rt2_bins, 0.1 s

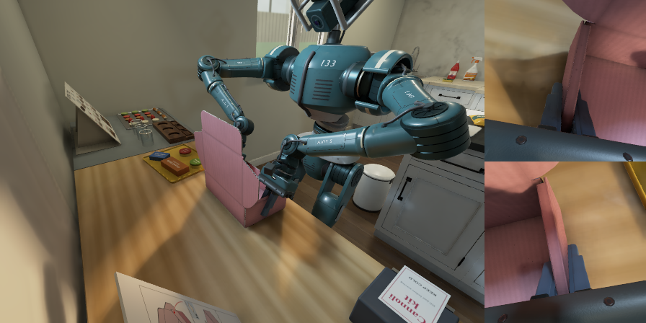R 440 -88 22, 49 0 -87, 0 -100 0, 9. L 438 153 34, 50 0 -87, 1 -100 0, 9. Base. Camera 781 526 481, -51 -71 -49, -82 57 1

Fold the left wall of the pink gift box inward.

0 128 128 128 128 128 128 255 128 128 123 128 128 128 237 128 128 128
